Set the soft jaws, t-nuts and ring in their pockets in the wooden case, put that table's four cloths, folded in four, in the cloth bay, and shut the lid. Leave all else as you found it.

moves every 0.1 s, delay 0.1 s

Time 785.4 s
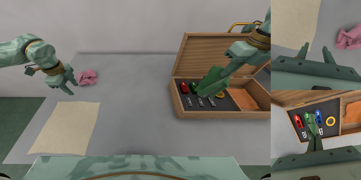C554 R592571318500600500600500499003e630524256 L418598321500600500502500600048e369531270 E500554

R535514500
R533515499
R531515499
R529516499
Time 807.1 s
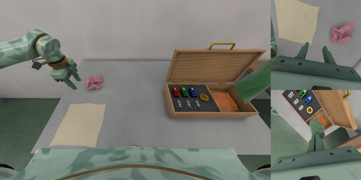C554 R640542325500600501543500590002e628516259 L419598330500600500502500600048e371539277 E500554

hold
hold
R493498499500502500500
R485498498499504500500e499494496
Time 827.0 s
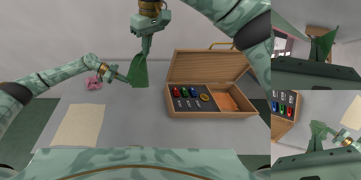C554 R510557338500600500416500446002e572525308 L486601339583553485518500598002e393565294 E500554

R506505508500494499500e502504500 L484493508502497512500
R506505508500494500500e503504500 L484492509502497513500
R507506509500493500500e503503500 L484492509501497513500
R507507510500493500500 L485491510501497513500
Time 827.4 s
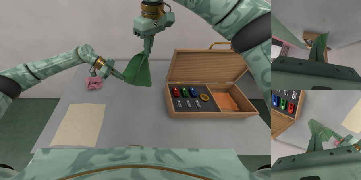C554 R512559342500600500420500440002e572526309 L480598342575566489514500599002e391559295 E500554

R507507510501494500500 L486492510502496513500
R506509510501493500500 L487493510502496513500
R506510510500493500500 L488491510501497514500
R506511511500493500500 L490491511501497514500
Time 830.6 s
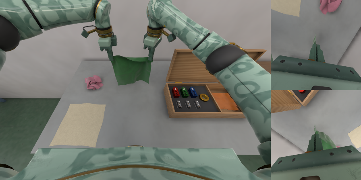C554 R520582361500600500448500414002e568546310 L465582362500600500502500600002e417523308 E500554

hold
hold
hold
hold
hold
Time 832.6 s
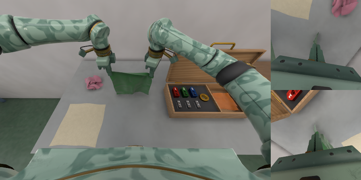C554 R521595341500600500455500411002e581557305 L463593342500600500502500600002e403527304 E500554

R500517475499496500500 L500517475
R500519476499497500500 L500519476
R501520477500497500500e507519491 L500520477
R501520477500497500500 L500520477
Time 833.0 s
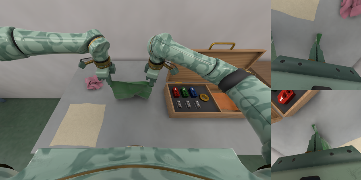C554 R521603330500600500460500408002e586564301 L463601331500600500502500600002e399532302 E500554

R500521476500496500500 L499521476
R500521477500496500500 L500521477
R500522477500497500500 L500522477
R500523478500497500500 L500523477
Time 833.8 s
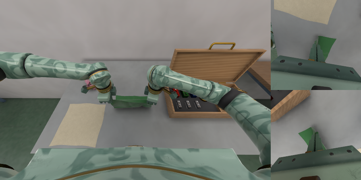C554 R521621312500600500469499405002e589577293 L463619313500600500502500600002e396542301 E500554

R500522478500497500500 L500523478
R500521479500498500500 L499522479
R500519480 L500521479
R500518480 L500521480
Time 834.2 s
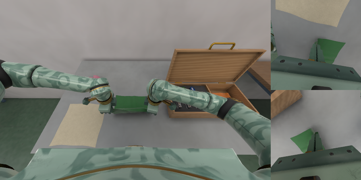C554 R521632302500600500472500404002e590587285 L463630303500600500502500600002e395550300 E500554

R500517480 L500520480
R500517480 L500519480
R500515480 L500517480
R500514480500499500500 L500516480e502511499
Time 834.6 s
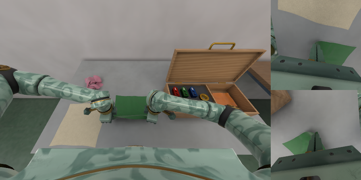C554 R520638295500600500472500404002e591591281 L463638296500600500502500600002e396555299 E500554

R500513482 L500514482e502509499
R500511484 L500512484
R500510487 L500511488
R500510490e500509489 L500510490
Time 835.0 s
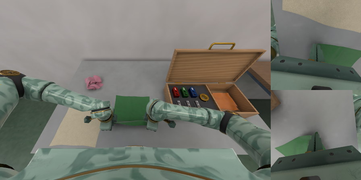C554 R520643288500600500473500404002e591595276 L462644289500600500502500600002e397559299 E500554

R500509494 L500509494
R500507496 L500507496
R500504498 L499504498
hold
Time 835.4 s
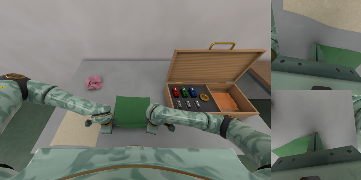C554 R520647285500600500473500404002e591597272 L462647286500600500502500600002e398563298 E500554

L500500499
hold
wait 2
R500500500500500500526 L500500500500500500526
hold
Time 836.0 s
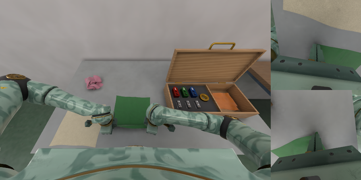C554 R520647286500600500473500404002e591597272 L462647286500600500502500600002e398563298 E500554

hold
L500499500
hold
hold
hold
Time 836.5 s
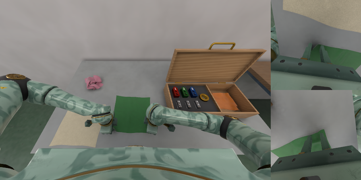C554 R520647286500600500473500404028e591597272 L462647286500600500502500600028e398563298 E500554

R500495499 L500498500
R500491499 L500495499
R500488499 L500493499
R501486499500501500500 L499492499
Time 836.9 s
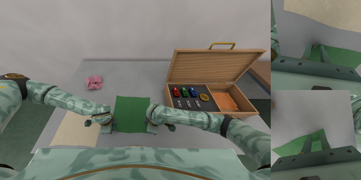C554 R520644285500600500473500404028e592596274 L462646286500600500502500600028e397562298 E500554

R500485499 L499492500
R500485500500503500503 L500491499
R500487502500509500500 L500490499
R500491504500515500500 L500489499501500500500
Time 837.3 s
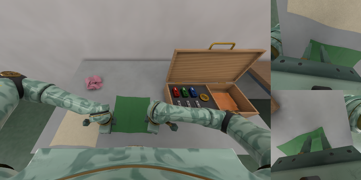C554 R520638286500600500467500406031e592593277 L462642286500600500502500600028e397560298 E500554

R500494505500519500500 L500490500
R500496505500520500503e498498503 L500491501500500499503
R500496506500520500500e498499503 L499492503
R499496506500519500500e498498504 L499493504500500500500
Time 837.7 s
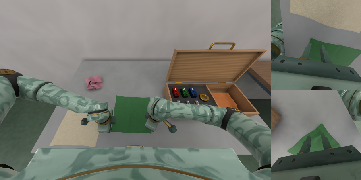C554 R520636287499600500445500417034e592592279 L462638286501600500502500600031e396558298 E500554

R500496506500519500500e499496505 L499495505
R500496505500519500504e499496505 L499495506500500500504
R500496505500519500500e499496505 L499496506
R500496506500519500500e499496504 L498496506
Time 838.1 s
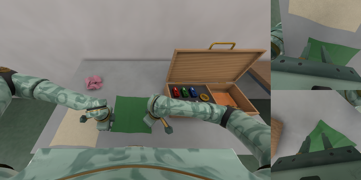C554 R520634290500600500424500435038e592591280 L462636289501600500502500600035e395556298 E500554

R500496506500519500500 L498496507
R500496506500519500504 L499496507500500500504
R500496506500519500500 L499496507
R500496506500519500500 L498496507
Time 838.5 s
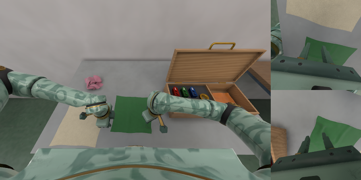C554 R520633293500600500407500462042e592588283 L461634292501600500502500600039e394553298 E500554

R500496505500519500500 L498496507
R500496505500519499504 L498496506500500500504
R500497505500519499500 L499496506
R499497506500519500500e499498502 L499496507
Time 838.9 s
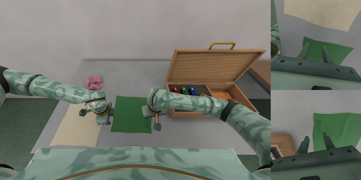C554 R520631295500600500401500486046e591586285 L460633295501600500502500600043e393552298 E500554

R499497506500519500500 L499496507
R500497505500519500500 L499496507500500500504
R500498505500519500500 L498496506
R499500505500519500503 L499496506
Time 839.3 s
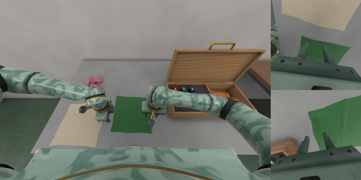C554 R520630298500600500402500518046e591585287 L460631298501600500502500600047e392550298 E500554

R499501504500519500500 L500497507
R499501504500520500500 L501499507
R499500505500520500500e499501500 L502500507
R498500505501519500500 L503500507
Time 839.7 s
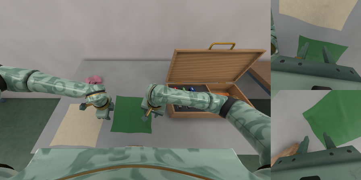C554 R520631300500600500411500545049e590584288 L460631301501600500502500600047e393550298 E500554

R499501504501519500500 L504500507
R499501504500519500500 L504501507
R499501505500519500500 L504501506
R499501505500519500500 L504501507
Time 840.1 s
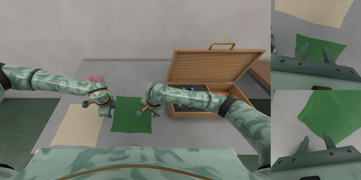C554 R519631302500600500425500566049e590584288 L462631304501600500502500600047e394550299 E500554

R499500505500519500500 L504501507
R499500505500519500500 L504501506
R498501504500519500500 L503501506
R498501504500519500500 L503501507
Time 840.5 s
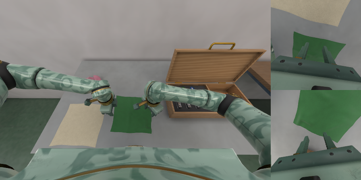C554 R519632304501600500449501586049e589582290 L463632307501600500502500600047e396550301 E500554

R499501505500519500500e499502500 L503501507
R499501505501520500500 L504500507
R499501504501520500500 L504500507
R499500504500519500500 L504501506
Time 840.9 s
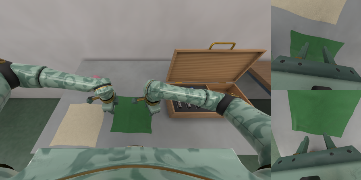C554 R518632306501600500472500596049e588583290 L465632310501600500502500600047e398550301 E500554

R499500504500517501500 L503501505
R499500504500515501500 L503501505
R500500503500512500500 L503500504
R500500502500509500500 L502500503
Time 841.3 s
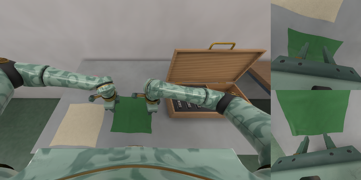C554 R518633308500600500498500600049e588581291 L466633312501600500502500600047e400551302 E500554

R499500500500505500500 L501500502
hold
R500500499
hold
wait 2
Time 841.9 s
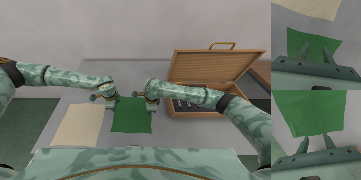C554 R518633308500600500502500600049e588581291 L466633313501600500502500600047e400551303 E500554

R501508500 L500508500
R501516499 L500516499
R502523499 L500523499500500501500
R501525499e499517486 L500525499
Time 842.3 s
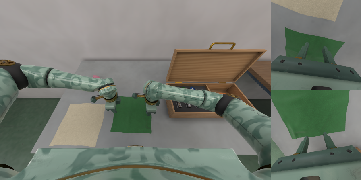C554 R518637308500600500502500600049e588583289 L466637313500600500502500600047e401553302 E500554

R502526499 L501526499
R501523499 L501524499
R501517499 L500517499
R500511500 L500511500501500500500
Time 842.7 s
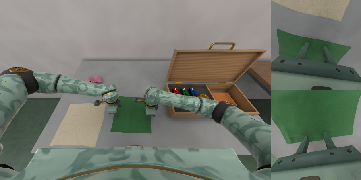C554 R519649308500600499502501600049e587590284 L467649312500600500502500600047e404560302 E500554

R500508500 L500507500
R500506500 L500506500
R500503500500500500497
R500503500500500500500
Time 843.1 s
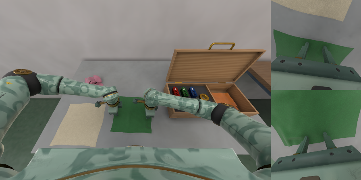C554 R519651308500600500502500600046e587591284 L467650313500600500502500600047e404561302 E500554

R500503500500500500494 L500505500500500500494
hold
R501503500
hold
R501503500500500500494 L499505500500500500493
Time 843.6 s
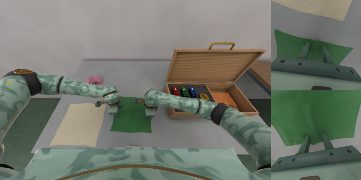C554 R519650308500600500502500600041e587591284 L467650313499600500502500600041e404561303 E500554

hold
hold
hold
R501503500500500500494 L499505500500500500494
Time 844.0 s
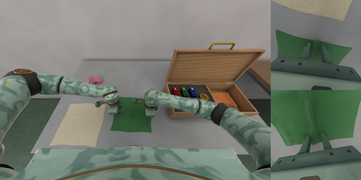C554 R519650308500600500502500600035e587591284 L467650313499600500502500600035e404561303 E500554

hold
hold
hold
R501503500500500500493 L499505500500500499493
hold
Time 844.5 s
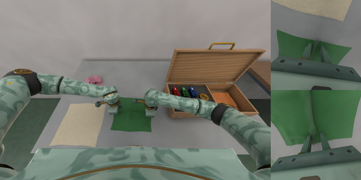C554 R519650308500600500502500600023e587591284 L467650313499600500502500600023e404561303 E500554

hold
hold
R501503500500500500495 L499505500500500500494
hold
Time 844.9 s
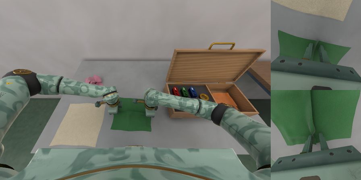C554 R519650308500600500502500600018e587591284 L467650313500600500502500600018e404561302 E500554

hold
hold
R500503500500500500493 L499505500500500500493
hold
hold
